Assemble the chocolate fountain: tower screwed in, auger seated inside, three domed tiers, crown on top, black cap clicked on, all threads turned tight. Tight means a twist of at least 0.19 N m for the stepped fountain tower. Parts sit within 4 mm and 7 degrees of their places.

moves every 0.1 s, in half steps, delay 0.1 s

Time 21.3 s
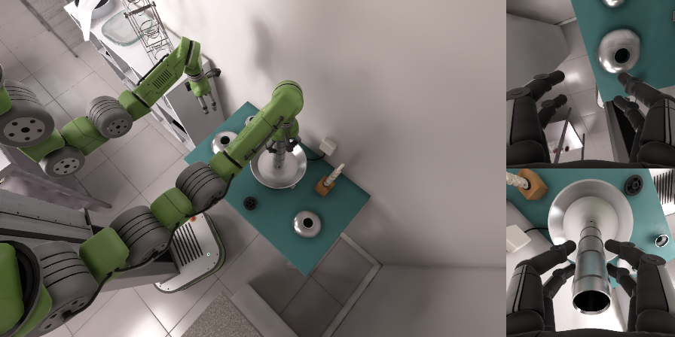C569 R520696344500600500405500469036t518474647i518526647m482526646r482474647e465646291 L447710401500600500547500412068t518543647i518458647m482458647r482542647e390655349

R497498497500392500500
R497498497500390500500
R499498496500390500500
R499498496500392500500
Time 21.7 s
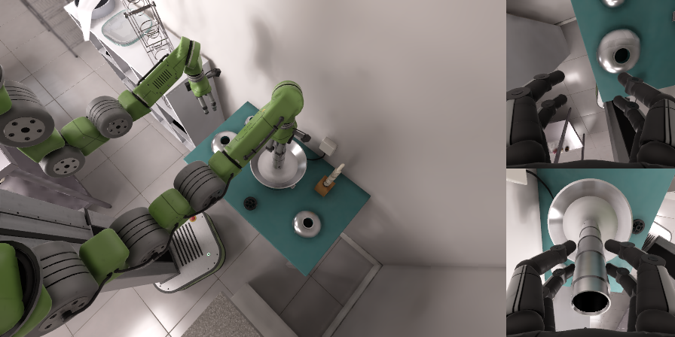C569 R520697344500600500454500411036t518474647i518526647m482526646r482474647e465644290 L447710401500600500547500412068t518543647i518458647m482458647r482542647e390655349

R499498496500392500500
R497498497502392499500
R497498497502392499500
R498498494500392500500t500506500i500494500m500495500r500506500
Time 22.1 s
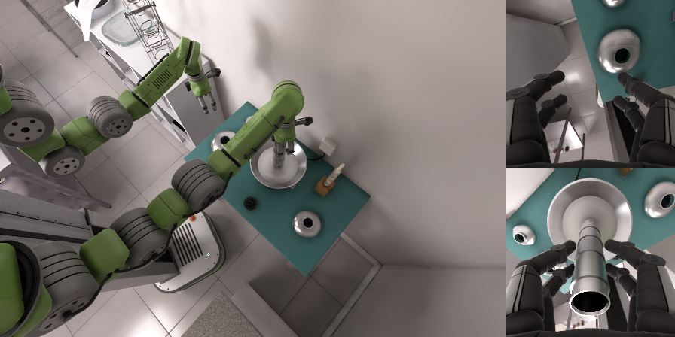C569 R520697345500600500530500405036t518474647i518526647m482526646r482474647e465641290 L447710401500600500547500412068t518542647i518458647m482458647r482542647e390655349

R499498496500390500500t500511500i500489500m500489500r500512500
R499498496500414500500t500511500i500488500m500489500r500512500
R499498496500456500500t500502498i500496498m500496498r500505498
Rt500513493i500481490m500482491r500521489
